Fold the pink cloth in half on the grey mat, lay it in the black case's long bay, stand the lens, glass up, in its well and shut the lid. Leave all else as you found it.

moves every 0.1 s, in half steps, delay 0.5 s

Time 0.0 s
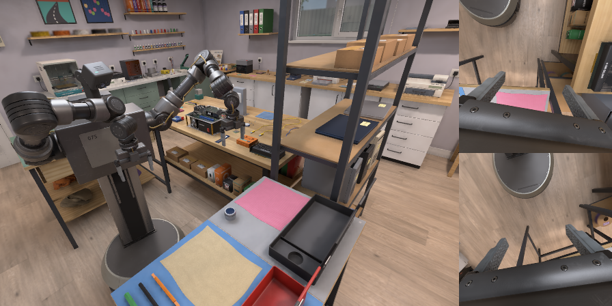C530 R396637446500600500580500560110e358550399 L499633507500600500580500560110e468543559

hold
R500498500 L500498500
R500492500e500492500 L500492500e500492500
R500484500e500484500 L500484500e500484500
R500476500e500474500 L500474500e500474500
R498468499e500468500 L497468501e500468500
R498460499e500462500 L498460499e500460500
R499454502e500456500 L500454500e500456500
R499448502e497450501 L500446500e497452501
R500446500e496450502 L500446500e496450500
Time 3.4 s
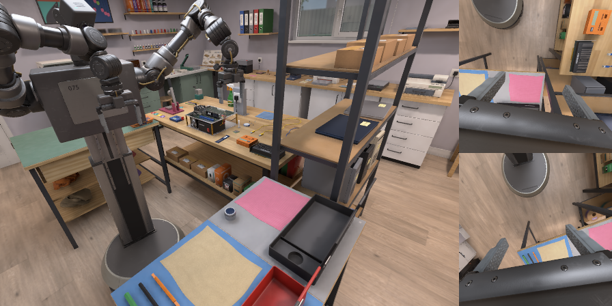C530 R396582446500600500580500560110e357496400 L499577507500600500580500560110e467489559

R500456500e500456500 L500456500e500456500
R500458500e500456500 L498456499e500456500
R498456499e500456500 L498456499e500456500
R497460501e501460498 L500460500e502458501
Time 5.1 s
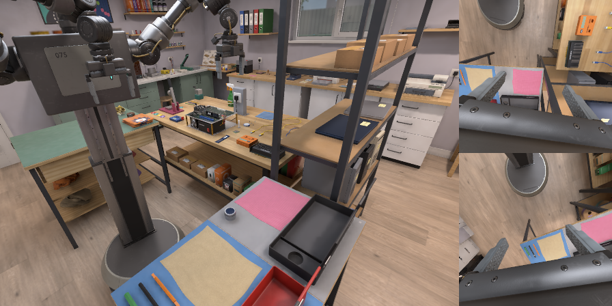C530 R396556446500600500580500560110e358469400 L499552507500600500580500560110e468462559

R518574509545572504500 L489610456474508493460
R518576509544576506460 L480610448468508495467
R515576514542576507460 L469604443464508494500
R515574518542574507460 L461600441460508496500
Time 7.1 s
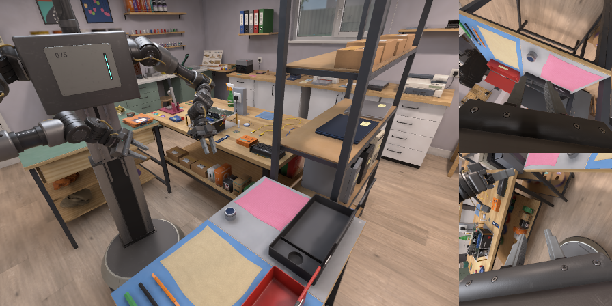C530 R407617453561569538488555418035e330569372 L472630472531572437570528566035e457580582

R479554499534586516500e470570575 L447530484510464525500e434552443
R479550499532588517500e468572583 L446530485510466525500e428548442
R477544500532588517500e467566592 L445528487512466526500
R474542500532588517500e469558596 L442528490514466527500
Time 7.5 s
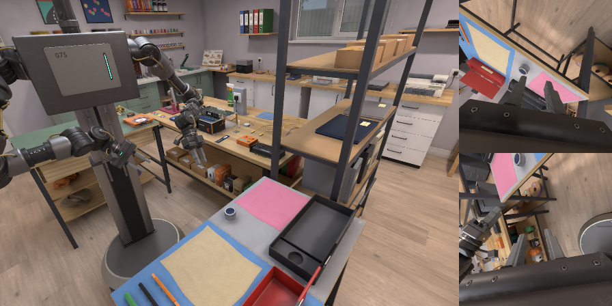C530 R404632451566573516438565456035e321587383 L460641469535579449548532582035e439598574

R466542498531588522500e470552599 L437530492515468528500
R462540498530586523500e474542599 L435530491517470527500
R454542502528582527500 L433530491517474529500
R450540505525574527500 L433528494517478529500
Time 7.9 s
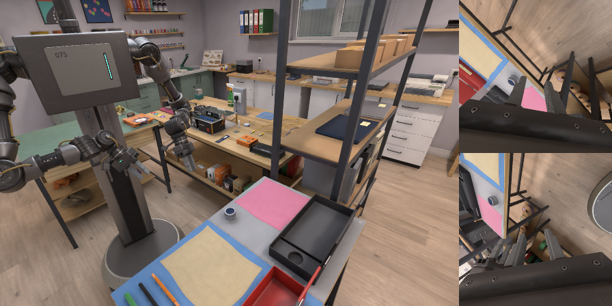C530 R400643451559580495421559516035e315601398 L449648466531588463520532593035e425609563

R451532507521558523500 L440522494513484524500
R461524506516542517500 L455514496508488517500
R479512504508524510500 L476506497505494510500
R494504501 L493502500
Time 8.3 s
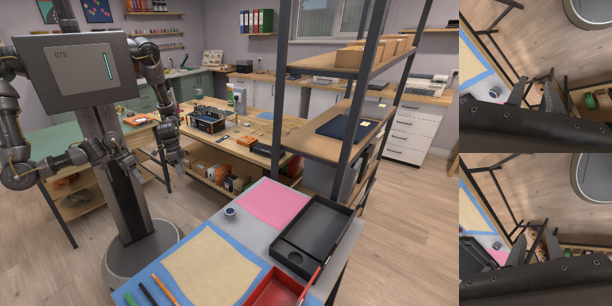C530 R393652451538591484442537572035e307613419 L436654464520596478492524597035e410615550

hold
hold
R500500500
B501500502
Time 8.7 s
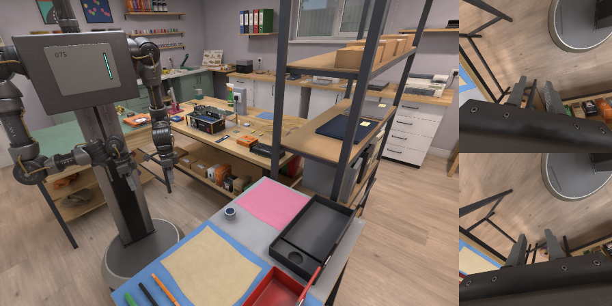C530 R384659452516598487474517595035e302617434 L424659462505599489477512597035e398617541

B505500509
B511500522
L503502499 B517501535
B523501547
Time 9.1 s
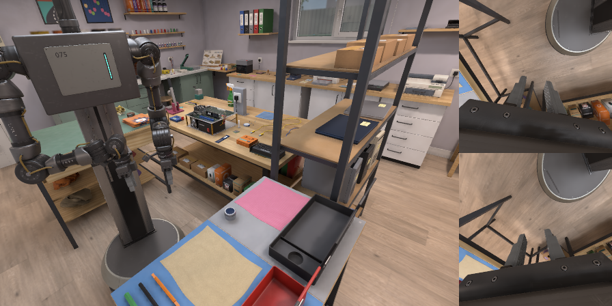C530 R383659452514598487478516596035e302617435 L423659462503599490476510597035e397617540

B528501555
L503500499500498500500 B532502563
R502500501 B535502571
L502500501 B536503573
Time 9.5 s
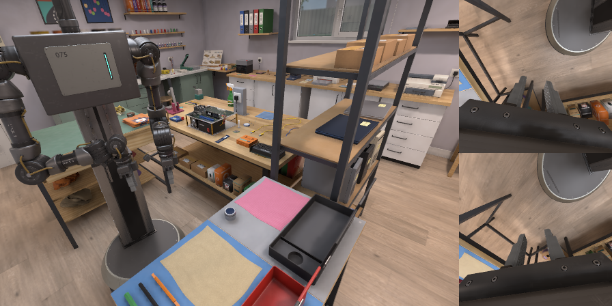C530 R385659452514598487475516595035e306617432 L425659463503599490473511596035e397617540

B537503575
B537503573
B536502570
B534502566
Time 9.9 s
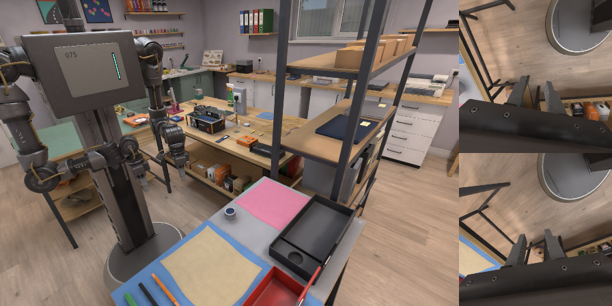C530 R401659451516598490459516590035e326617418 L439659469505599491457510590035e398617540

B530502561
B525502552
B520501539
B514501527
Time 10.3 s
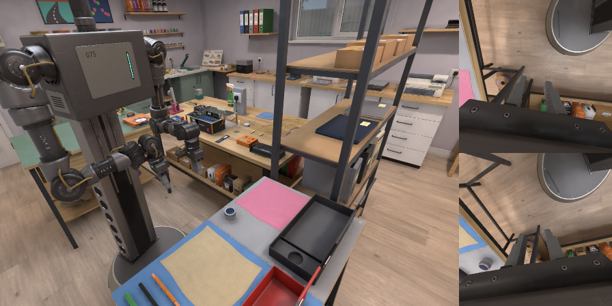C530 R423659454518598494440516578035e356617406 L455659480507599492438510578035e399617541

R496498500500500500500 L497498498 B508501515
R497498498 B504501505
B509501499
L500500500 B520500496
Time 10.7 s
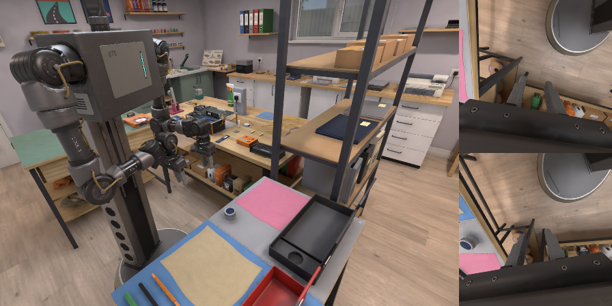C530 R440660460518598497426516566035e383617400 L467659492508599494424510565035e400617541

B532500492
B541500489
B550500487
R501502498 B558499485
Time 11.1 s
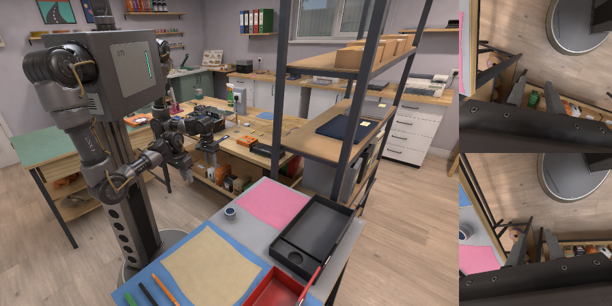C530 R444659463518598498423515562035e391617400 L470659495509599494421510561035e401617541

B563499484
B565499485
B565499486
B563499486
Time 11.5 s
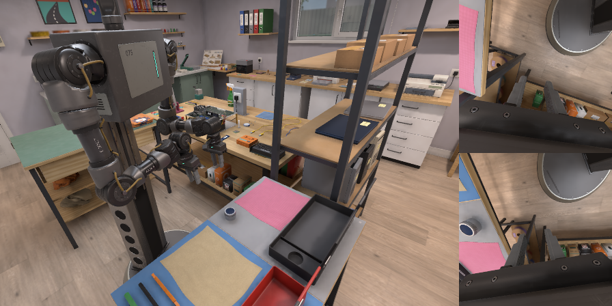C530 R456659459519598498424516563035e402617396 L481659491509599494422511562035e413617537

L497500501500502500500 B561499487
B556499488
B549499490
L497498501 B540499492
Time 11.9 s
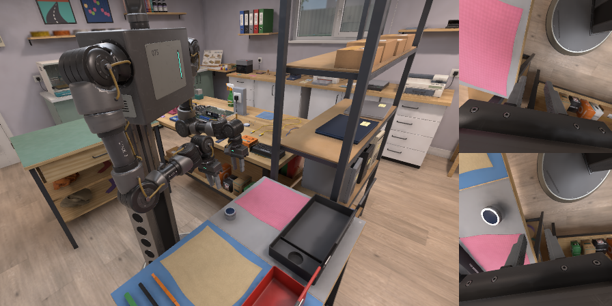C530 R481659448519598497427516566035e424617388 L508659479508599494425511565035e442617528

B529500495
B519500497
hold
hold
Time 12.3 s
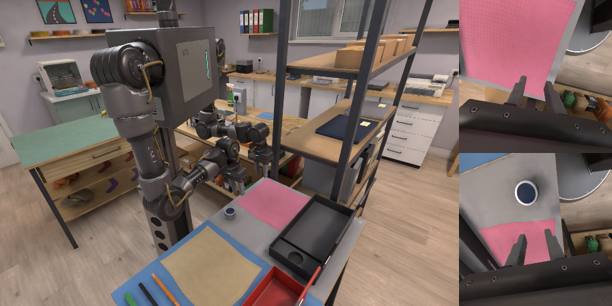C530 R505660436518598497429515569035e446617379 L534659466508599493428510568035e469617518

hold
hold
hold
hold
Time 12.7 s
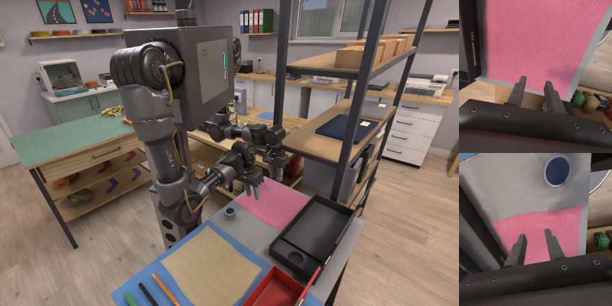C530 R518660430518598496431515570035e457617374 L547659459507600493429510570035e483617512

hold
hold
hold
hold
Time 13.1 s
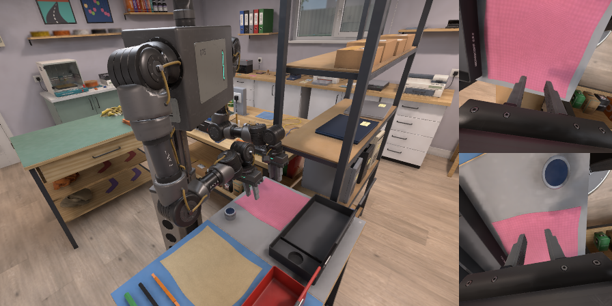C530 R517659430518598496431516571035e457617374 L546659460508599493429511570035e483617512

hold
R511516502502500504500 L509518501503500502500
R518534504504500509500 L517536503508500502500
R527554505507500516500 L527552505510500504500
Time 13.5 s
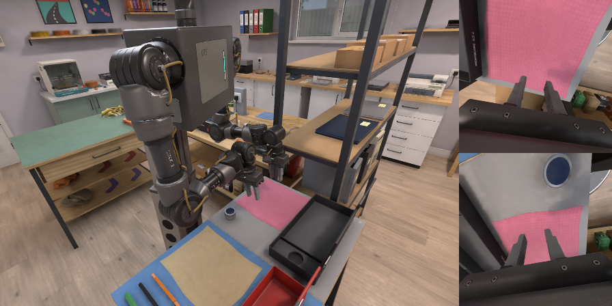C530 R517659430518598496431516570035e458617374 L546659460508599493429510570035e483617513

R531564507508500517500 L534564507511500505500
R529564506508500517500 L530566504511500505500
R521558504505498510500 L522560502508500502500
R511548502504498505500 L512548500503500502500
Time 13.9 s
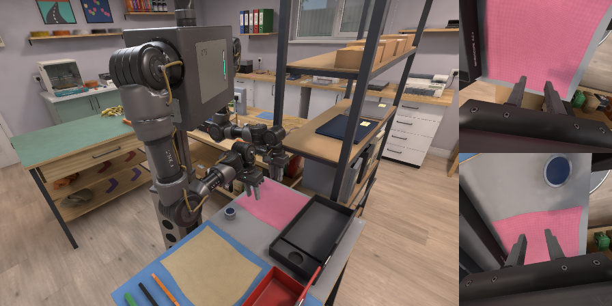C530 R518660430518598497430515570035e457617375 L547660460507600494429509570035e484617512

R503536499502500501500 L504536500
R500520500 L500520500
hold
hold
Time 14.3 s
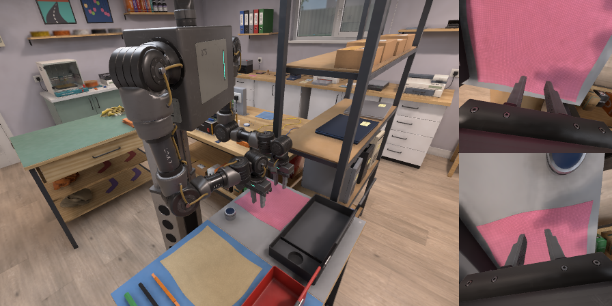C530 R524672432506600502430503571035e455618388 L553672461504600501429502570035e492618512

R500504500500502500490 L500504500500502500490
R500504500500502500490 L500504500500502500490
R500504500500502500490 L500504500500502500490
R501504498500502500490 L500504500500500500490
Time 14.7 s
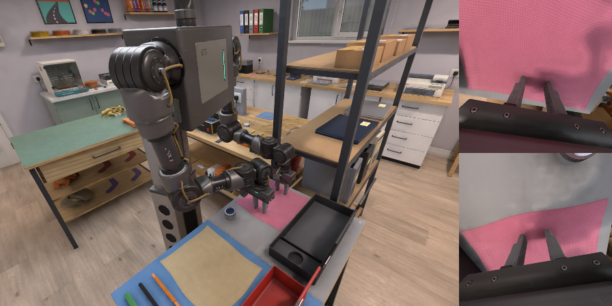C530 R525680432504600504429500571035e456618391 L554680461503600503429500570035e495618511

R501504498500500500490 L500504500500500500490
R501504498500500500490 L500504500500500500490
R501504498500500500492 L502504501500500500492
R501504498500500500494 L502504501500500500493
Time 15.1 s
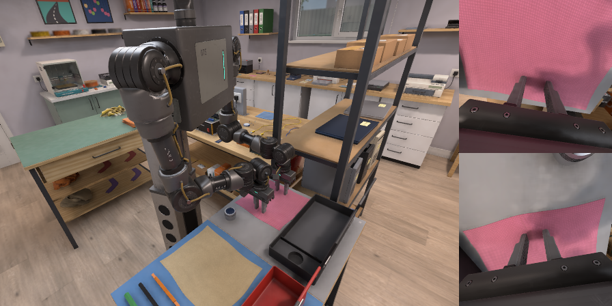C530 R525680432504600503429500571026e456618391 L554680461503600503430500571032e495618511

hold
L500504500500500500495
hold
hold
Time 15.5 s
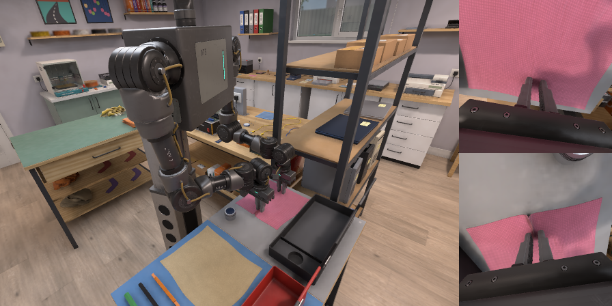C530 R525680432504600503430500571012e456618391 L554680461503600503430500571015e495618511

R498500499 L500488500502500501540
R498496499 L499476502503500499540
R499494497 L500484500501500498540
R498492499 L499502502500498500535
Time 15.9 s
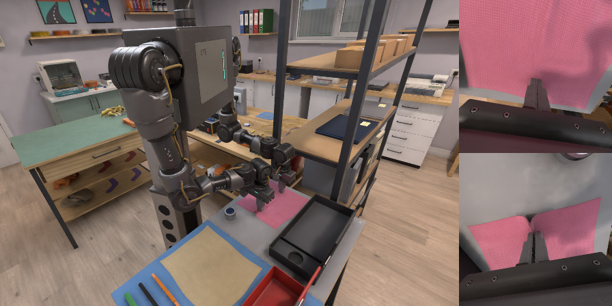C530 R525680432504600504430500571003e456618391 L554680461503600503430500571000e494618510

R498494499 L499516502
L500520500
L501514498
L500506500
